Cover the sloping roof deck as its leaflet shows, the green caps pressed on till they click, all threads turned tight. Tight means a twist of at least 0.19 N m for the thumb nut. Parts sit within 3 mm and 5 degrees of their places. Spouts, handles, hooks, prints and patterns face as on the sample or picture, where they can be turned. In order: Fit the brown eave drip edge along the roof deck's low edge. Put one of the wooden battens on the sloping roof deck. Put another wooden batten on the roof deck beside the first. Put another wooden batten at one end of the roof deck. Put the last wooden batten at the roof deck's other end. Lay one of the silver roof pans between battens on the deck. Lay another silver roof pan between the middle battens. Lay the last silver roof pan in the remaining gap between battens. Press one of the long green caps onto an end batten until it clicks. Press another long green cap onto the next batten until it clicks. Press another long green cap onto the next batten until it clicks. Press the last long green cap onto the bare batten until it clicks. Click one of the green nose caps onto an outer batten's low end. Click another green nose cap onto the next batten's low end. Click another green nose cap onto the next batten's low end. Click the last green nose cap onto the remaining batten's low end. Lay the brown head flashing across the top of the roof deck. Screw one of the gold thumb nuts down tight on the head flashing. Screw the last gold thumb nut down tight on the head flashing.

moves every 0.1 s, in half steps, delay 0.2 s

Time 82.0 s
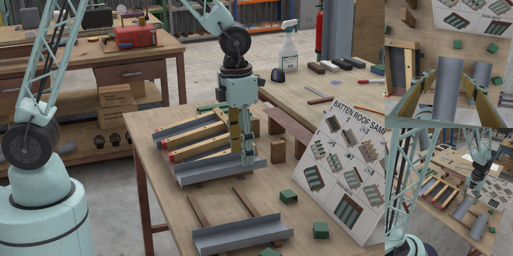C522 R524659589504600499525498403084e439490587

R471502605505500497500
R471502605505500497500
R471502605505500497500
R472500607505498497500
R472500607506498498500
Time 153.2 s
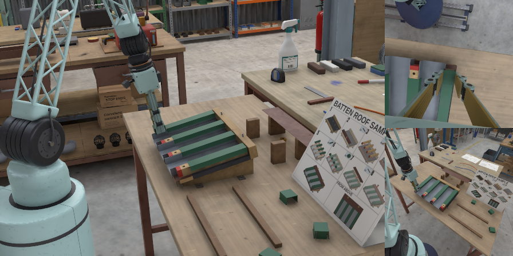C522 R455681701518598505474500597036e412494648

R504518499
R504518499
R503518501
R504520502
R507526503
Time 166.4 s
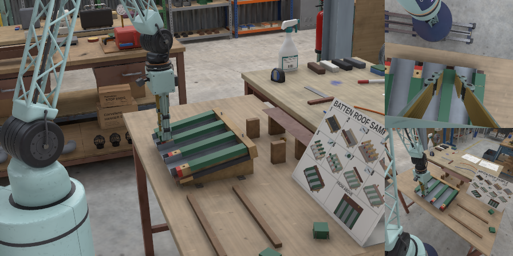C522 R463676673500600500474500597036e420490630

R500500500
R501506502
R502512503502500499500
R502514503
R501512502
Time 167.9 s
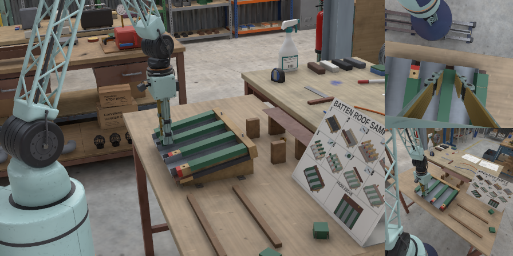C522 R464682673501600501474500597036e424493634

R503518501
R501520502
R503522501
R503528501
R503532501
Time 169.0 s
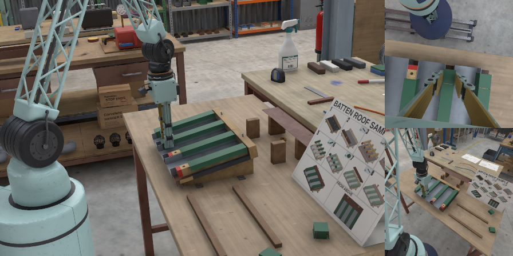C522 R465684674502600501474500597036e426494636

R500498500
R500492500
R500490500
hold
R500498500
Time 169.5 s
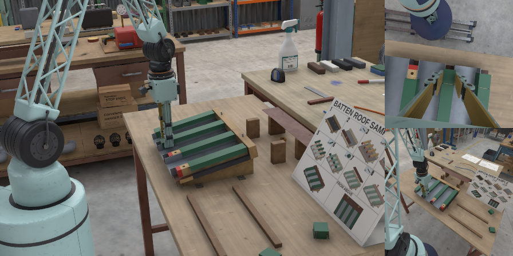C522 R465683674500600500474500597036e426494635

hold
hold
R500502500
R500506500
R500506500
R500504500500500500515
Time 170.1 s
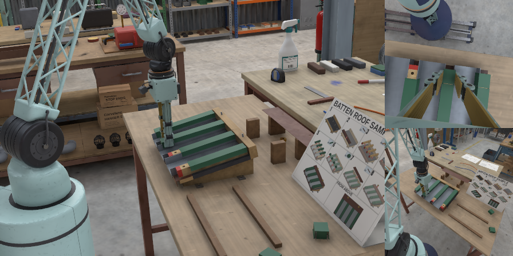C522 R465683674501600501474500597036e426494635

hold
R501502502
hold
hold
hold
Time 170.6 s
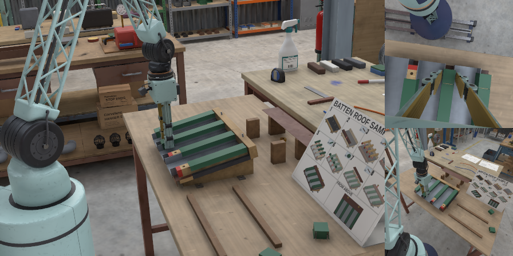C522 R465684674501600501474500597052e426494636

R500496500
R500476500
R501450497
R501422494
R508406490
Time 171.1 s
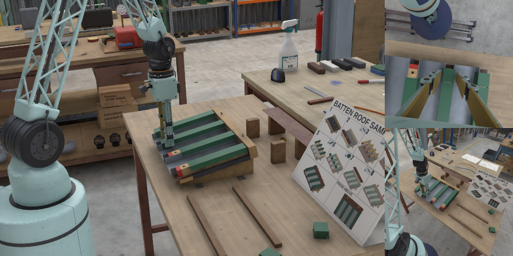C522 R465679674501600501474500597052e423491632

R524406475
R539420458498502501503
R542450454499512498500
R536478460499524496500
R538498459498532494500
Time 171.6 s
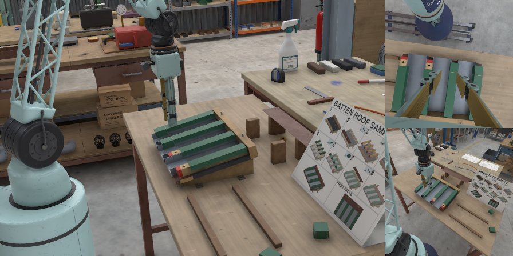C522 R471658667501600501475499597052e412484618

R544504450497536495500
R555508438497536492500
R565514427497536492500
R569518419497538492500
R571518418495538492500
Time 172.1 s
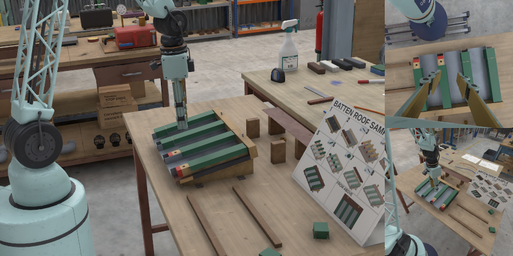C522 R482658654506600501505499600055e413483611

R570518421493536490500
R568518422493536490500
R569518419493536490500
R571518418493536493500
R572516420493536493500
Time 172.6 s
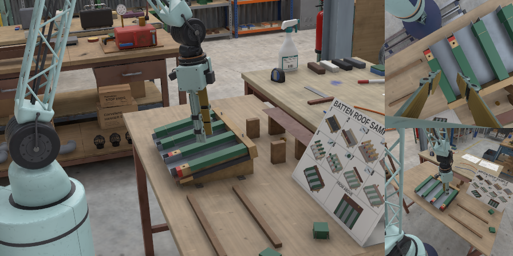C522 R502663631510599497541499591055e426486606

R572518420492536491500
R572518420492536491500
R572518420490536492500
R572518420490536492500
R570516421490536492500
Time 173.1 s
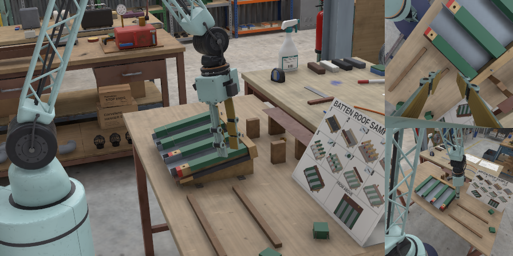C522 R519667612512599491566499576055e437490602

R572516420490536492500
R572518420491536494500
R570518421491536494500
R572518420488536493500
R570518421490536495500
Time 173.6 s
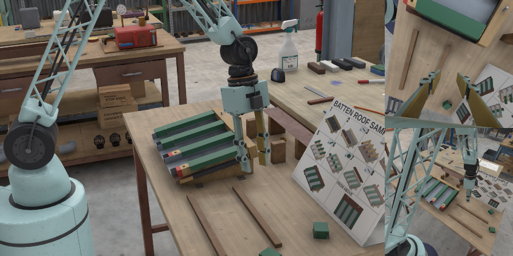C522 R539672589510598481588500547055e456499595

R572518420490536495500
R571518418490536495500
R570518421490536495500
R570518421490536495500
R570520421491534497500
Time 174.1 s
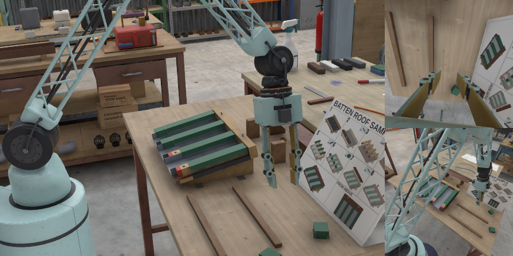C522 R558676568503596473599501515055e473510588

R570518424491534497500
R564518430491532497500
R546522446491524497500
R529526460493514497500
R512526475
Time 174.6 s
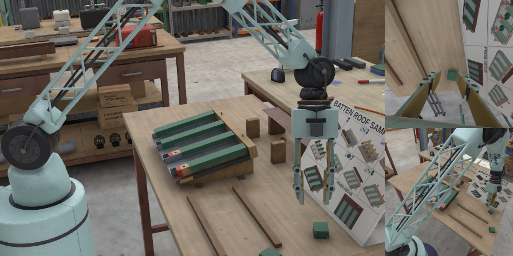C522 R574681550494595468599501486055e489524580

R503524486
R499516496
hold
hold
R500518493
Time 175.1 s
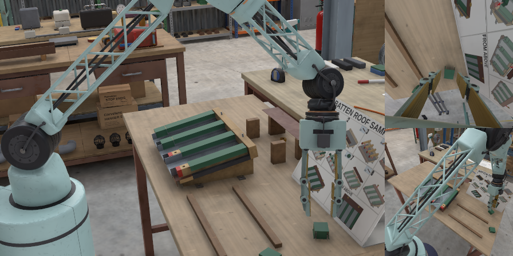C522 R575686547494594467599500484055e492527579

R500536488498498501500
R500542486
R500534488499498498500
R500530488
R499524491
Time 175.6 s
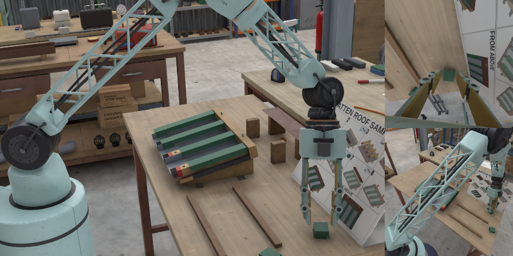C522 R575693544495594466599500485055e495531578

R499512496
hold
hold
R500500500500500500472
hold
hold
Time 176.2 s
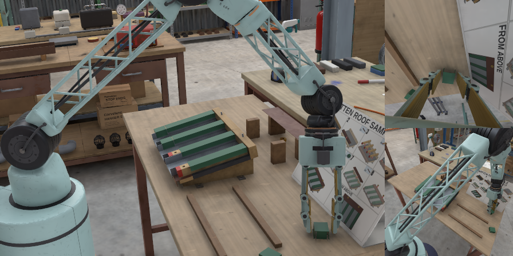C522 R575696543495594466599500485055e496533577

hold
hold
hold
R498496501
R497478502
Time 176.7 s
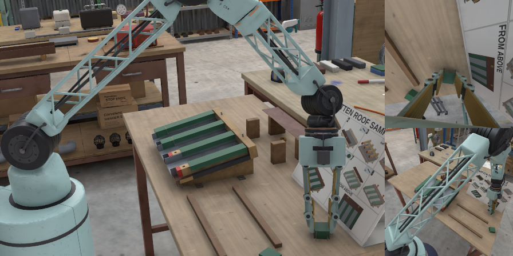C522 R575696543495594466599500485036e496533577

R493458507
R478454521500506500500
R462464537503514501500
R443472556503520501500
R429474568504524502500
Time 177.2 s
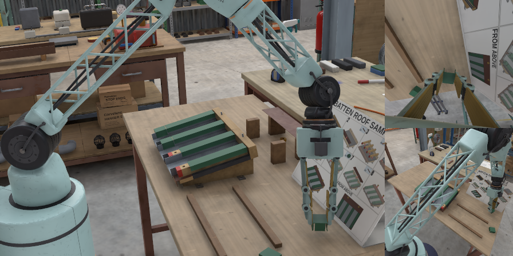C522 R572689546495594466598499482036e490526579

R422476575504524502500
R422476575507526503500
R422476575507526503500
R422476575507526503500
R420476576507526503500
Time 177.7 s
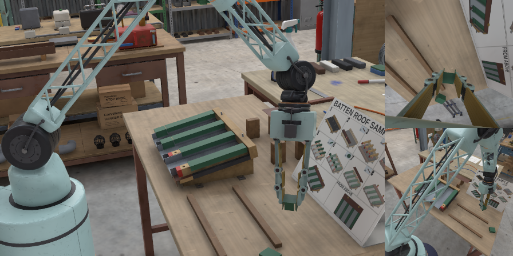C522 R553682564491595470593497462036e479515588

R422474575507526503500
R422474575507526503500
R422476575507526503500
R422476575507526503500
R423476576508526502500
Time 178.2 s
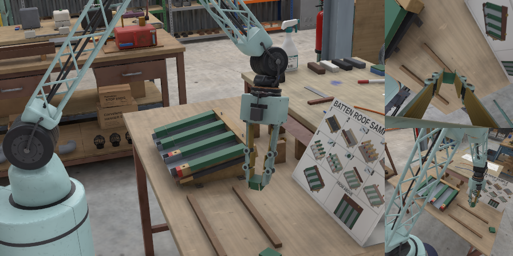C522 R535676582486596475583497445036e468507594

R423476576507526500500
R423474576506526501500
R422476575506526501500
R422476575507526503500
R423476576506526501500
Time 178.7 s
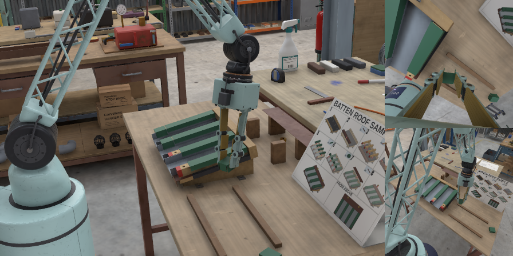C522 R512669603484597482567497426036e449496602

R423476576506526501500
R420476576506524501500
R422474575507524500500
R423474576506526501500
R424476574506526501500
